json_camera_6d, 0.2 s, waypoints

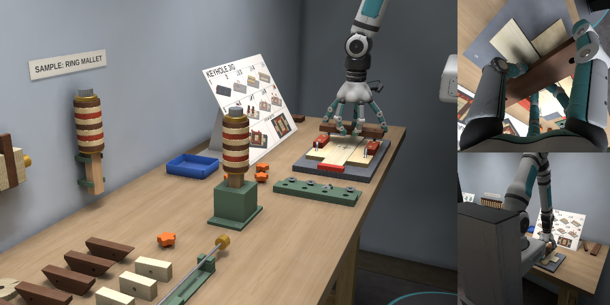R 378 -73 1446, 0 95 32, -44 29 -85, 44, tips 0 -30 146, 92 -32 143, 17 26 146, -17 25 146, -92 -32 143. Base. Camera 1309, -1 -95 -32
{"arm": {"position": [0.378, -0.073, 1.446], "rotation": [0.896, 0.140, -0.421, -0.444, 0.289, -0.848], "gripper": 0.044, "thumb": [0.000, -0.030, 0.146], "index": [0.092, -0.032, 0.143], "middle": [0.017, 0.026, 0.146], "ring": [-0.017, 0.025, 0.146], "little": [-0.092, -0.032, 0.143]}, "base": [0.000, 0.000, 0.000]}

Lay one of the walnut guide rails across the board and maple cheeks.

{"arm": {"position": [0.378, -0.067, 1.448], "rotation": [0.896, 0.140, -0.421, -0.444, 0.290, -0.848], "gripper": 0.029, "thumb": [0.000, 0.000, 0.128], "index": [0.090, -0.029, 0.145], "middle": [0.013, 0.000, 0.134], "ring": [-0.014, -0.002, 0.133], "little": [-0.089, -0.029, 0.145]}, "base": [0.000, 0.000, 0.000]}
